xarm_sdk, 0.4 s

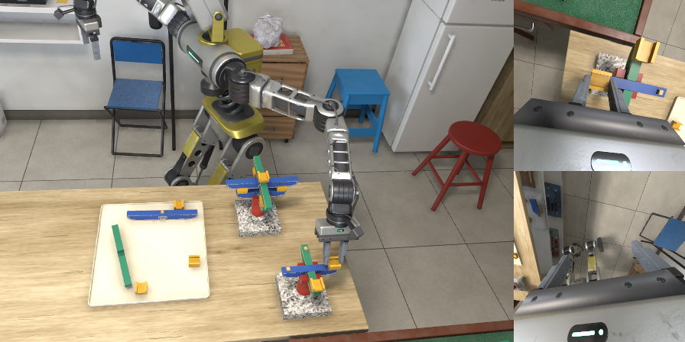R 387 -259 343, 0 0 -100, 0 -100 0, 110. L 82 796 174, 14 32 -94, 92 -40 0, 32. Base. Camera 751 1262 1204, -44 -58 -69, -84 53 10
right.set_servo_cartesian([386.9, -258.8, 343.0, 180.0, 0.0, 0.0])
right.set_gripper_position(850)
left.set_servo_cartesian([82.0, 795.6, 173.9, -179.8, -20.3, 66.5])
left.set_gripper_position(247)
base.move(0.0, 0.0, 0.0)

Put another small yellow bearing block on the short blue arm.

left.set_servo_cartesian([82.0, 795.6, 177.9, -179.8, -20.3, 66.5])
left.set_gripper_position(363)
